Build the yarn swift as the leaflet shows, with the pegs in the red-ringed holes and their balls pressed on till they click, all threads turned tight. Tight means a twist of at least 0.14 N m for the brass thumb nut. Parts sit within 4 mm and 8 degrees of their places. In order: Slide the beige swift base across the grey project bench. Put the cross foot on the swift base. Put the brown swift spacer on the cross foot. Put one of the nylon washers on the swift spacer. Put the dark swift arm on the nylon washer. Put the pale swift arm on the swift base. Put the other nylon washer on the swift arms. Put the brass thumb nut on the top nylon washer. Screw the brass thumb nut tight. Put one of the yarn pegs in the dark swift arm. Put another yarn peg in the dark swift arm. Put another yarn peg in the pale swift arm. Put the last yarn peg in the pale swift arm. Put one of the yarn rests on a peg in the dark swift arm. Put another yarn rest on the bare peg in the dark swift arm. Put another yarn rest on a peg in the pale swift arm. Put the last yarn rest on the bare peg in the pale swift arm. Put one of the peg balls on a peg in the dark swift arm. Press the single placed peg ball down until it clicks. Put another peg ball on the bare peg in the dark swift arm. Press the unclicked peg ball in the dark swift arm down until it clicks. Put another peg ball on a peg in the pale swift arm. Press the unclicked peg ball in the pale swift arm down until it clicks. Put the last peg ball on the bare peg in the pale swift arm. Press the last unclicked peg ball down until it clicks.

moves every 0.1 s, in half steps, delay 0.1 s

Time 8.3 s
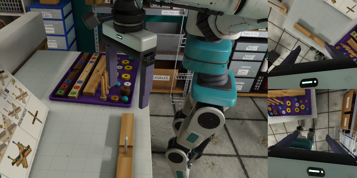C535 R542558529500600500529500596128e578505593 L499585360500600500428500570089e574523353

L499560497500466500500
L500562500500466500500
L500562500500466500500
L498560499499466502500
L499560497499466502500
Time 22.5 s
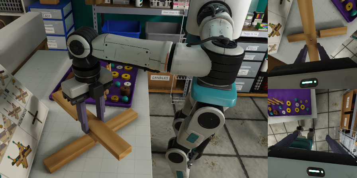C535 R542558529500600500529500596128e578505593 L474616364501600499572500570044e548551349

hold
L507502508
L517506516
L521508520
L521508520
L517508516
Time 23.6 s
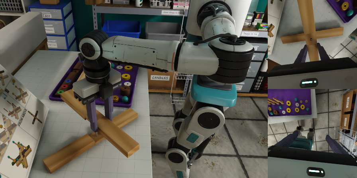C535 R542558529500600500529500596128e578505593 L480620370501600499572500570044e551549348

L500500500
L500504500
L500508500
L500508500
L500508500
L500508500
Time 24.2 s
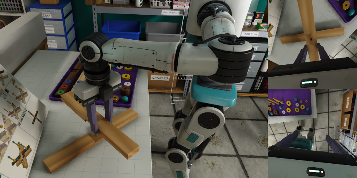C535 R542558529500600500529500596128e578505593 L480622370501600499572500570044e551549348

L500508500
L500508500
L502508501
L502508501
L500506500
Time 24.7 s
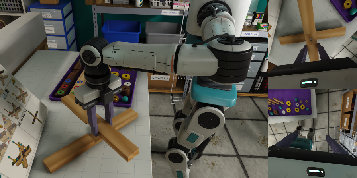C535 R542558529500600500529500596128e578505593 L480625370501600499572500570044e551549348

hold
hold
hold
L499514502
L499530502
L500538500
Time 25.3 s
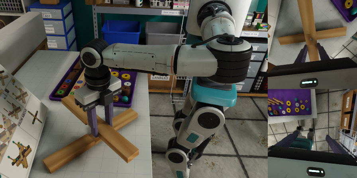C535 R542558529500600500529500596128e578505593 L480628370501600499572500570044e550550349

L500536500
L502528501
L500518500
L500516500
L500518500
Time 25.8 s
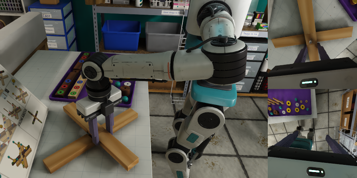C535 R542558529500600500529500596128e578505593 L480636370501600499572500570044e549550349

L500520500
L500520500
L500512500
hold
hold
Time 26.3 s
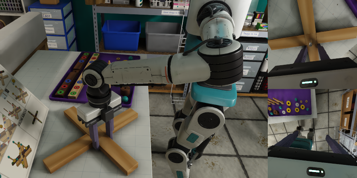C535 R542558529500600500529500596128e578505593 L480640370500600500572500570044e548551349

hold
L500500500500500500510
hold
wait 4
L500498500
L500484500
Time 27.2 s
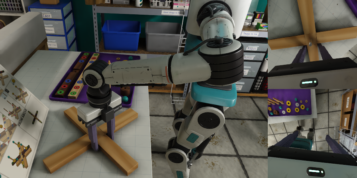C535 R542558529500600500529500596128e578505593 L480640370500600500572500570054e548551349

L502464501
L501440503e512500495
L501420507500498500500
L504412518
L508416531
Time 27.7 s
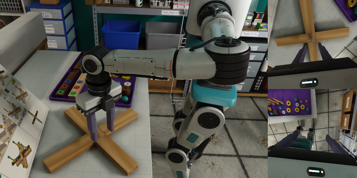C535 R542558529500600500529500596128e578505593 L480625371500600500571500570054e552550348

L511436551501498498500
L514462568501496498500
L517488584500494500500
L520504594500494500500
L523510598501494498500
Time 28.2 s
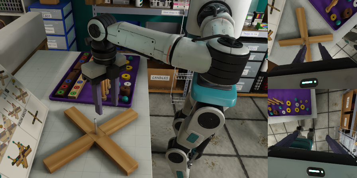C535 R542558529500600500529500596128e578505593 L484614388500600499569501573054e547551349

L523510598501494498500
L521512597
L520512599502496501500
L522512600502494501500
L521514597501494498500
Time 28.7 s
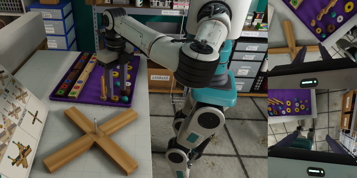C535 R542558529500600500529500596128e578505593 L490617415500600499565501576054e532558356

L522518595501494498500e432526543
L522524591502494501500e435520550
L515530574502496501500
L510534553
L506536528501498498500
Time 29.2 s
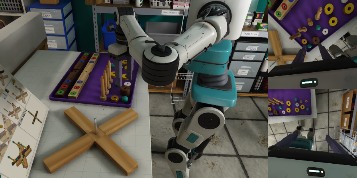C535 R542558529500600500529500596128e578505593 L495623438500600499562500579054e516564368

L503532508
L502518501502500501500
L500506500
hold
hold
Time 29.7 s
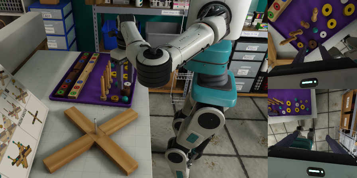C535 R542558529500600500529500596128e578505593 L496629441500600500561500579054e516566368

L500516500
L499532502
L499538502
L499534502
L500520500
